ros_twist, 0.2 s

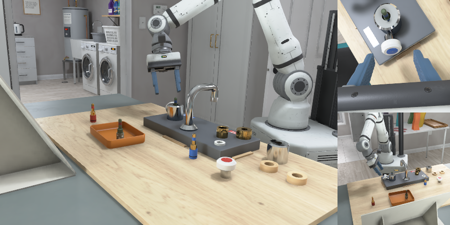R 542 33 920, -7 47 -88, 99 -5 -10, 62. Camera 765 1055 1117, -21 -94 -26, -98 21 3

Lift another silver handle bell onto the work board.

twist: {linear: {x: -0.016, y: -0.004, z: 0.003}, angular: {x: 0.33, y: -0.25, z: 0.58}}
gripper: {position: 0.062}
